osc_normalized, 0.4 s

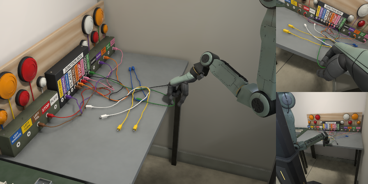R 427 -128 15, 2 24 -97, 100 -7 0, 6, tips 19 39 149, 21 74 150, 8 53 89, -13 49 79. Base. Camera 141 1116 880, 31 -79 -54, -93 -35 -1

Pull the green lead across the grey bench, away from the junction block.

[-0.010, 0.001, -0.051, 0.000, 0.000, 0.000, 0.91, 0.000, 0.000, 0.000, 0.000, 0.000, 0.000, 0.000, 0.000, 0.000, 0.000, 0.000, 0.000, 0.000, 0.000, 0.000]
